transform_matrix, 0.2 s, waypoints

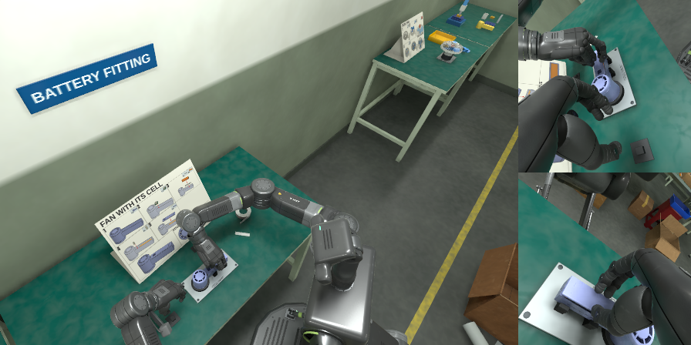R 465 -34 74, -2 -2 -100, -92 39 1, 15, tips 15 33 124, 23 62 125, 6 64 125, -11 43 55, -22 42 51. L 515 176 139, 0 0 -100, 24 97 0, 37, tips 15 -21 125, 24 -73 126, 6 -73 125, -10 -40 66, -22 -39 60. Base. Camera 217 429 1177, 16 -65 -74, -94 -32 8
right matrix: -0.386 -0.922 -0.020 0.465 -0.922 0.387 -0.022 -0.034 0.027 0.010 -1.000 0.074; gripper: 0.015; thumb: 0.015 0.033 0.124; index: 0.023 0.062 0.125; middle: 0.006 0.064 0.125; ring: -0.011 0.043 0.055; little: -0.022 0.042 0.051
left matrix: -0.970 0.241 -0.002 0.515 0.241 0.970 0.000 0.176 0.002 -0.001 -1.000 0.139; gripper: 0.037; thumb: 0.015 -0.021 0.125; index: 0.024 -0.073 0.126; middle: 0.006 -0.073 0.125; ring: -0.010 -0.040 0.066; little: -0.022 -0.039 0.060
base: 0.000 0.000 0.000

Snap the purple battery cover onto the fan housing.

right matrix: -0.386 -0.922 -0.019 0.465 -0.922 0.387 -0.022 -0.034 0.027 0.009 -1.000 0.071; gripper: 0.000; thumb: 0.016 0.040 0.122; index: 0.023 0.061 0.124; middle: 0.006 0.060 0.123; ring: -0.010 0.043 0.056
left gripper: 0.036; index: 0.024 -0.072 0.126; little: -0.021 -0.039 0.060
